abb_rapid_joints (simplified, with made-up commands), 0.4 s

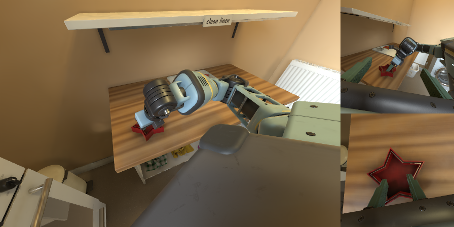R joints 100 52 -66 135 -122 101 84, 465 -219 36, 45 -5 -89, -16 -99 -2, 43. L joints 119 65 -80 126 -18 29 -71, 425 81 245, 4 -100 -7, -100 -4 -7, 110. Torso joints 349. Camera 191 -59 393, 50 -51 -70, -72 -70 0
T_ROB_R: MoveAbsJ [100.1,51.9,-66.3,135.2,-122.0,101.0,83.8], v10, fine, tool0;
T_ROB_R: g_MoveTo 43.4;
T_ROB_L: MoveAbsJ [119.2,64.8,-80.2,125.6,-17.6,28.8,-71.5], v10, fine, tool0;
T_ROB_L: g_MoveTo 110.0;
Set_torso [349.1];

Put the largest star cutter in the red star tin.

T_ROB_R: MoveAbsJ [99.3,52.0,-66.8,135.2,-123.2,100.3,83.8], v20, fine, tool0;
T_ROB_R: g_MoveTo 46.4;
